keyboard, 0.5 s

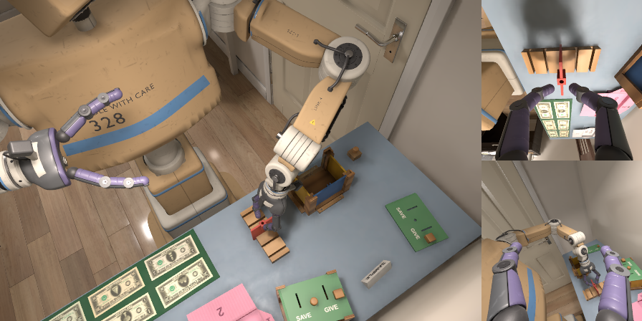R -229 421 302, 92 14 36, 28 41 -87, 126, tips 0 -74 146, 0 74 147. L -39 879 328, -26 95 -16, 52 0 -85, 23, tips 0 20 146, 0 -20 146. Base. Camera 1770, -10 86 51, 99 11 0

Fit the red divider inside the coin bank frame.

L> f20 w1 q1
